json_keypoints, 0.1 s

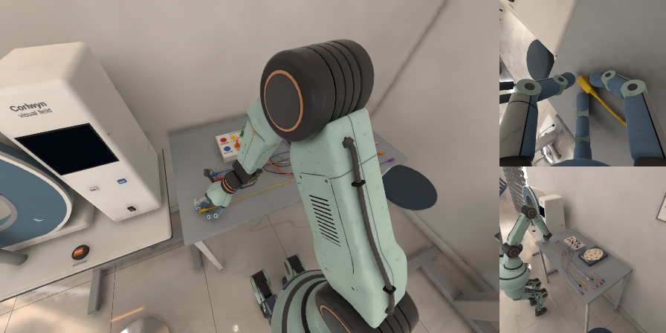R 364 242 19, 5 70 -71, -4 -71 -70, 23, tips 0 -20 146, 17 9 147, -17 10 146. Base. Head -22 52. Camera 46 182 629, 57 -23 -79, -37 -93 0
{"arm": {"points": [357.2, 158.7, 105.1, 364.4, 257.9, 34.5, 362.8, 227.0, 4.2], "thumb": [0.0, -19.8, 146.4], "index": [16.9, 9.3, 146.7], "middle": [-17.4, 9.7, 146.1]}, "base": [0.0, 0.0, 0.000], "head": [-0.382, 0.908]}

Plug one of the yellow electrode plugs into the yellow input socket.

{"arm": {"points": [357.3, 158.6, 100.7, 364.7, 258.0, 30.4, 363.0, 226.7, -0.3], "thumb": [0.0, -19.3, 146.3], "index": [16.4, 9.9, 146.4], "middle": [-17.5, 10.2, 146.2]}, "base": [0.0, -0.2, 0.000]}
